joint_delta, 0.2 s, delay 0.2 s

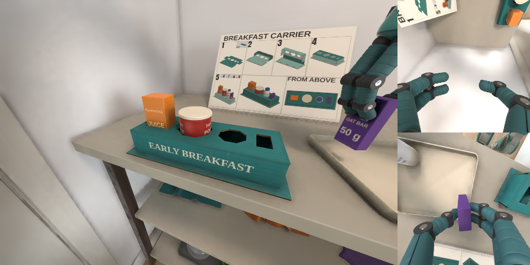R joints 105 66 -77 109 98 -83 -45, 470 -158 105, -1 4 -100, -36 93 4, 14, tips 0 -15 145, 12 16 146, -12 16 146. L joints 156 41 -113 60 -74 109 -150, 567 192 435, 21 53 -82, -98 12 -18, 49, tips 0 34 131, 12 -32 132, -12 -33 132. Torso joints 428. Base. Head 20 28. Camera 189 30 170, 83 30 -47, 34 -94 0

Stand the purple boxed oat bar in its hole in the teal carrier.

R585407514523547471757486t500525486i500479491m500478491 L499500500501500499501501t500500501i500500500m500499500 B500500500 E501500
